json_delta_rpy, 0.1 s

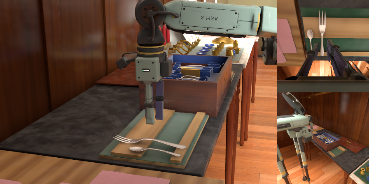R 525 492 876, -1 -1 -100, 0 -100 1, 25. Base. Camera 265 1359 1197, 31 -91 -28, -95 -31 -2

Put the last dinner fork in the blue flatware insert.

{"arm": {"position": {"x": -0.1, "y": 0.4, "z": -5.1}, "rotation": {"roll": 0.0, "pitch": -0.2, "yaw": 0.2}}}
